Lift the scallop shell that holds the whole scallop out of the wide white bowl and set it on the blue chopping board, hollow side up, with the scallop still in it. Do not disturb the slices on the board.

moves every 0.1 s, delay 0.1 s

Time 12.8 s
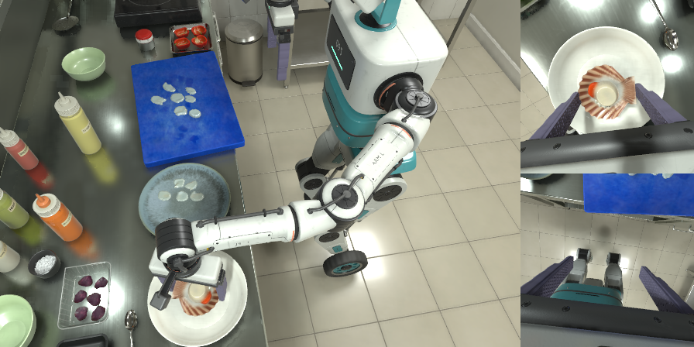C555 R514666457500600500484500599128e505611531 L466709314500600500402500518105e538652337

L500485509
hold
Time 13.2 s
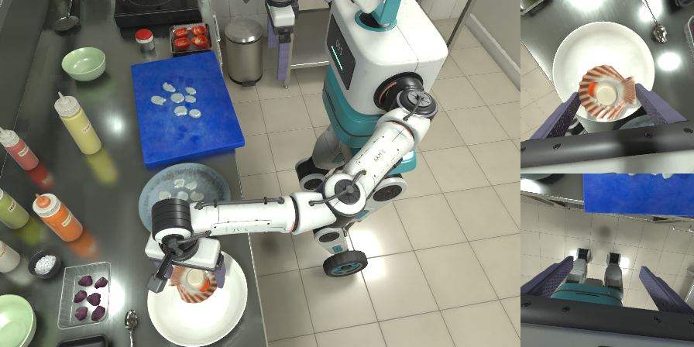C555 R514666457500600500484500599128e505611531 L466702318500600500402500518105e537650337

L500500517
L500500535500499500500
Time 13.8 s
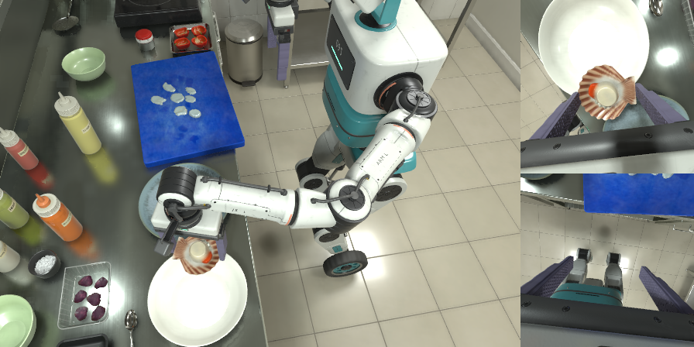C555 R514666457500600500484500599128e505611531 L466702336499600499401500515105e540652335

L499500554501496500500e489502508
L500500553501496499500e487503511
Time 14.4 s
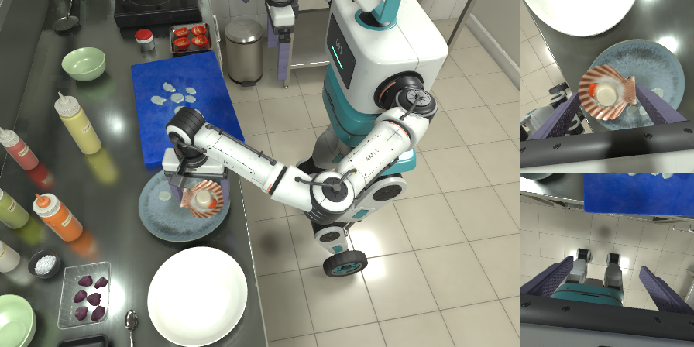C555 R514666457500600500484500599128e505611531 L466702371500600499400500506105e533653341

L500499553501496500500
Re501500500 L500500552500496500500e482498523
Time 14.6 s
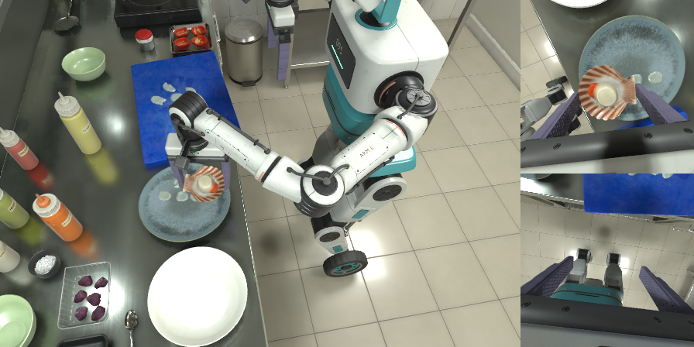C555 R514667457500600500484500599128e505611531 L466702383500600500400500503105e529653345

L499500552500496500500e481498527
L499500552501496500500e482498528
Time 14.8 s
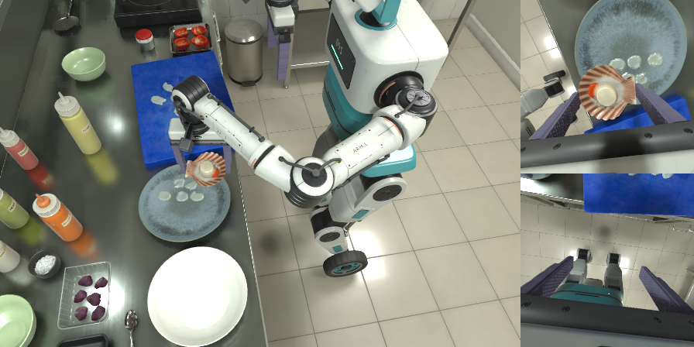C555 R514666457500600500484500599128e505611531 L466703395500600500400500499105e524653351

L500500552501496500500
L500500553500497501500
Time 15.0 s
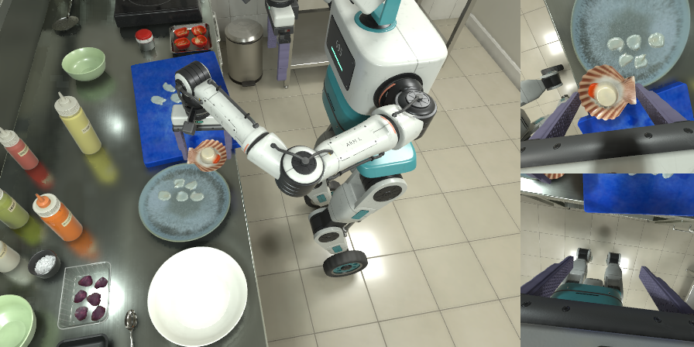C555 R513666457500600500484500599128e505611531 L466703406500600500400500496105e520653357

L500501553500498501500
L499503551
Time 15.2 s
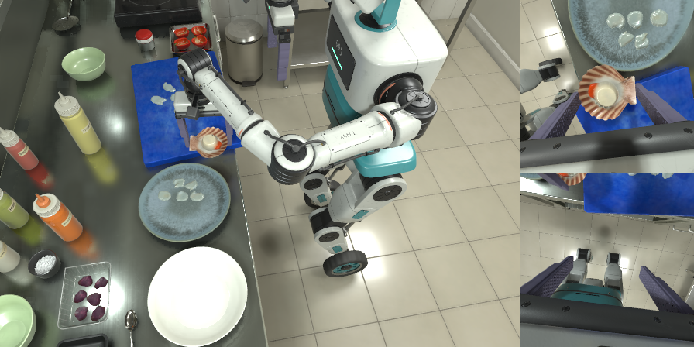C555 R514666457500600500484500599128e505611531 L466703418500600500400500494105e516652365

L499510546
L500519539
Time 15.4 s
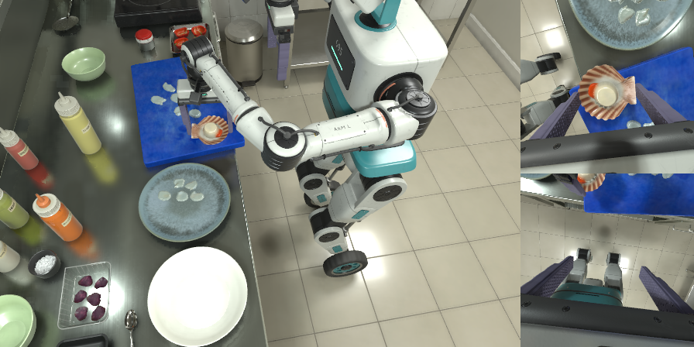C555 R514666457500600500484500599128e505611531 L466703429500600500400500493105e513652373

L500523524e496507516
L500521509
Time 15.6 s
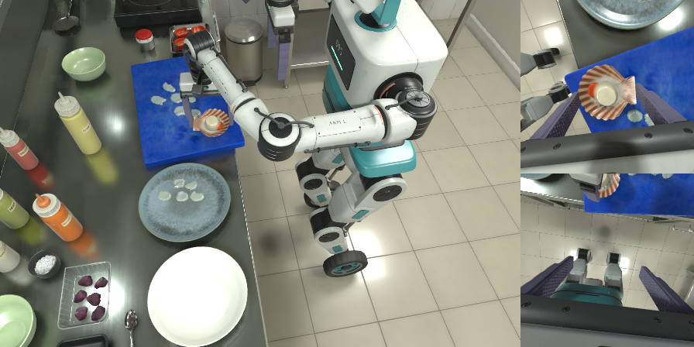C555 R514666457500600500484500599128e505611531 L466707438500600500400500493105e511654380

L500516502
L500511500
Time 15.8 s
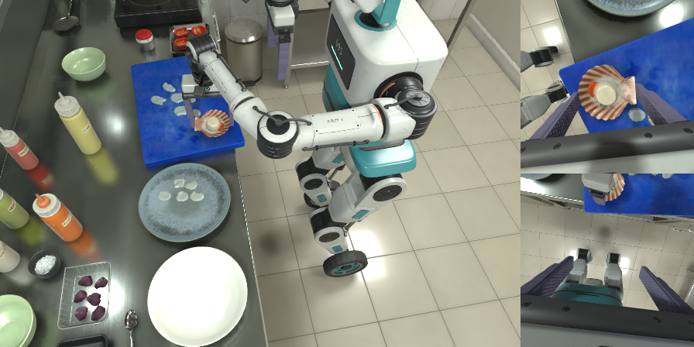C555 R514666457500600500484500599128e505611531 L466712441499600500400499493105e511656381

L500505500
hold
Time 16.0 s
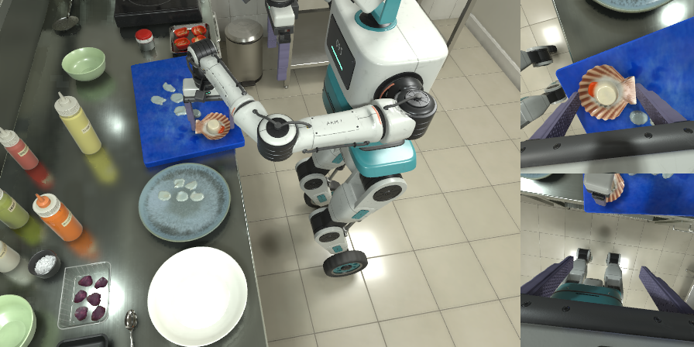C555 R514666457500600500484500599128e505611531 L466715441499600500400499493105e511657381

hold
L500501500500500500521
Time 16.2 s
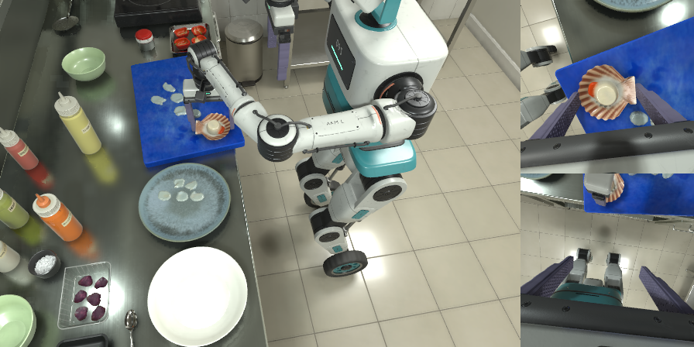C555 R514666457500600500484500599128e505611531 L466715441499600500400499493105e511657381

hold
hold
hold
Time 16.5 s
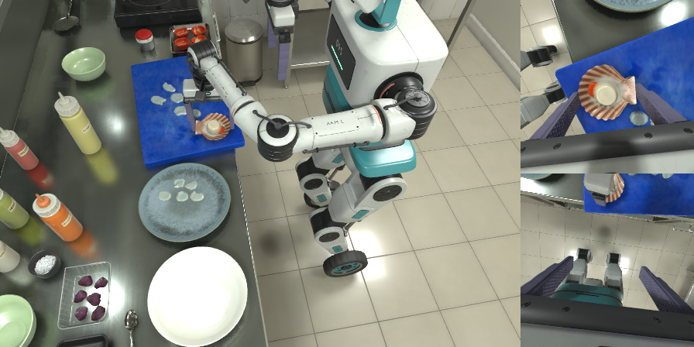C555 R514666457500600500484500599128e505611531 L466715441499600500400499493113e511657381

hold
hold
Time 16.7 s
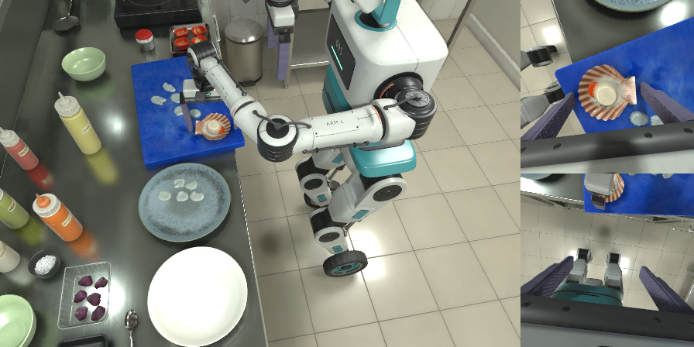C555 R514666457500600500484500599128e505611531 L466715441499600500400499493126e511658381

L500495500
L500486500
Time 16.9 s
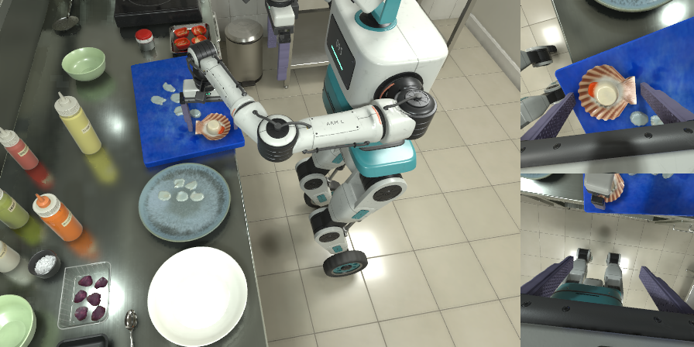C555 R514666457500600500484500599128e505611531 L466715441499600500400499493126e511658381

L500476499
L501468497
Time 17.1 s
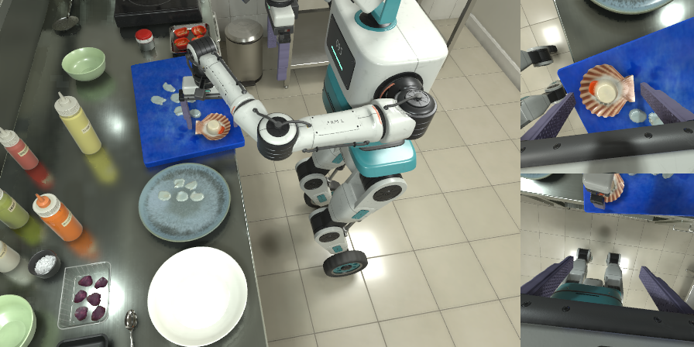C555 R514666457500600500484500599128e505611531 L466711441499600500400499493126e511656381

L502464493
L503462488e504473491
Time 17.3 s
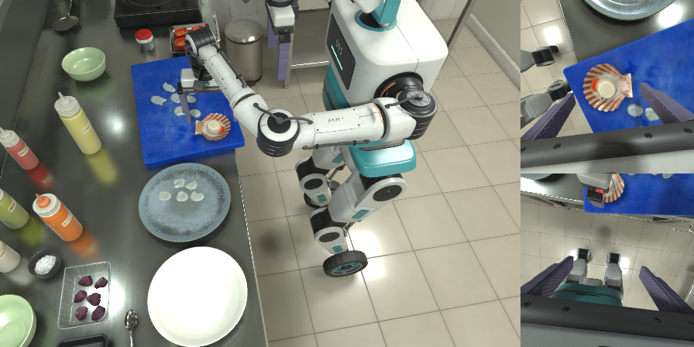C555 R514666457500600500484500599128e505611531 L466704440499600500400499493126e511653381

L505465485e506466488
L505468484e508468487
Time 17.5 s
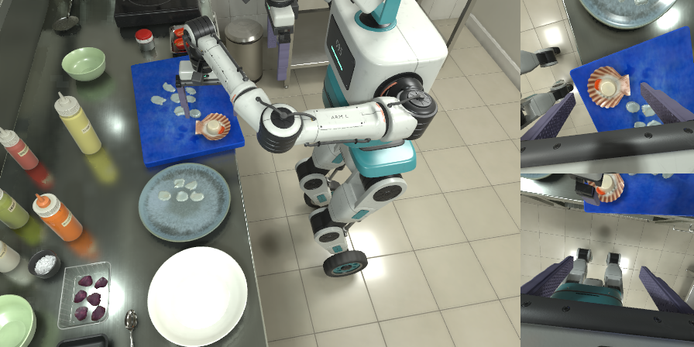C555 R513667457500600500484500599128e505611531 L467696437499600500400499493126e512648379

L504478489e506480491
L502491495
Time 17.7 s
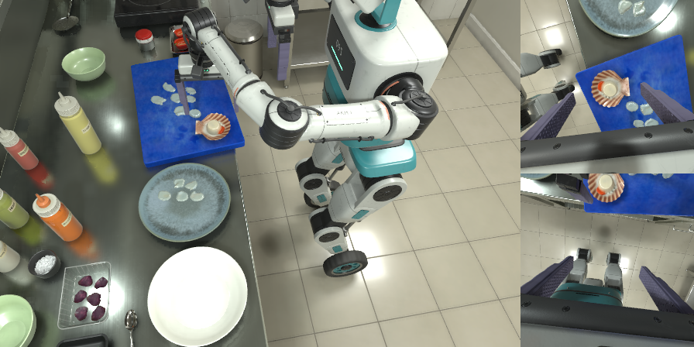C555 R514666457500600500484500599128e505611531 L468689434499600500400499493126e514640376

L500499499
hold
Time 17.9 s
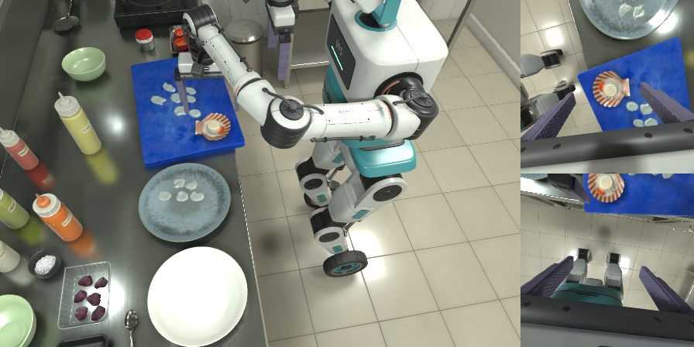C555 R514666457500600500484500599128e505611531 L469688433499600500400499493126e514638375

hold
hold
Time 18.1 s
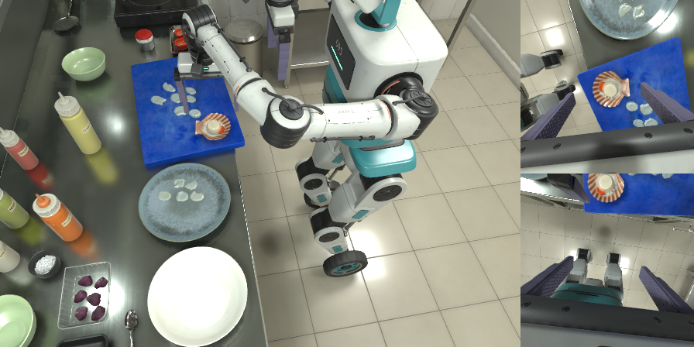C555 R514666457500600500484500599128e505611531 L469688433499600500400499493126e514638376

hold
L500500500
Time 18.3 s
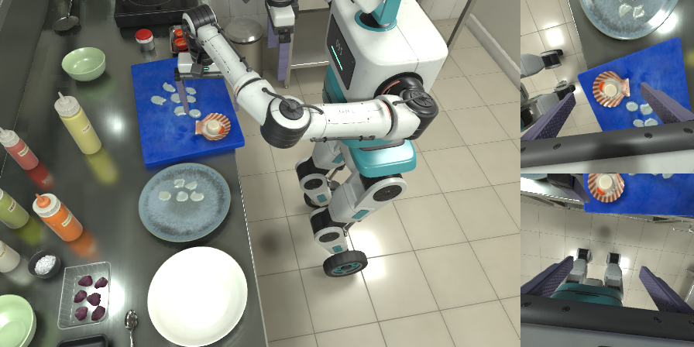C555 R514666457500600500484500599128e505611531 L469688433499600500400499493126e514638376

hold
hold
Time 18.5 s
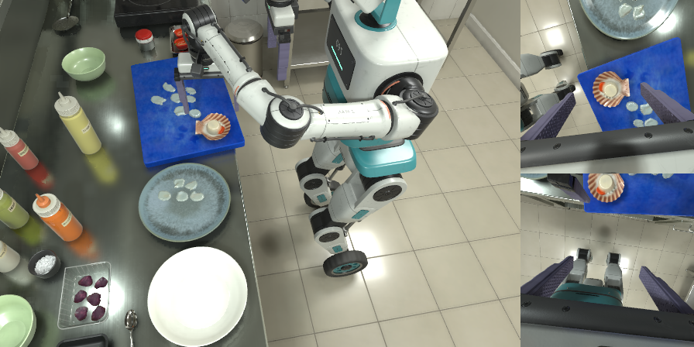C555 R514666457500600500484500599128e505611531 L469688433499600500400499493126e514638376

hold
hold
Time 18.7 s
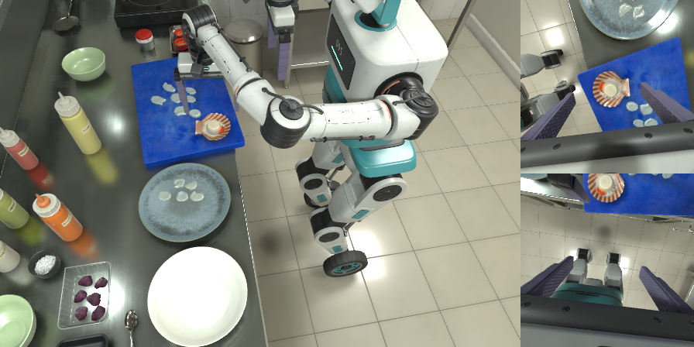C555 R514666457500600500484500599128e505611531 L469688433499600500400499493126e514638376

done
